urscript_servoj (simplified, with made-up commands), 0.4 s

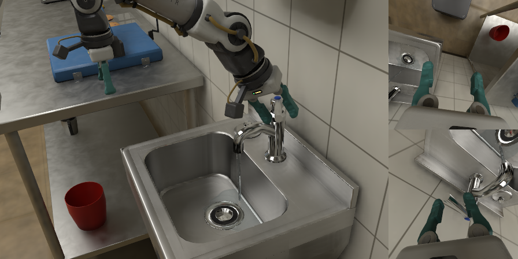R joints 3 51 3 74 -15 26 -37, 665 -204 1080, 49 -9 -87, -63 66 -42, 38. L joints -13 18 1 123 -1 38 15, 392 95 1087, 0 0 -100, 0 100 0, 72. Torso joints 810. Camera 313 -758 1457, 26 81 -53, 93 -36 -8
right: servoj([0.0508, 0.8932, 0.0540, 1.2930, -0.2682, 0.4552, -0.6439])
right: rq_move(120)
left: servoj([-0.2271, 0.3189, 0.0229, 2.1531, -0.0129, 0.6690, 0.2592])
left: rq_move(0)
set_torso([0.810])

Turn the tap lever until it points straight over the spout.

right: servoj([0.0488, 0.9166, 0.0489, 1.2759, -0.2721, 0.4418, -0.6426])
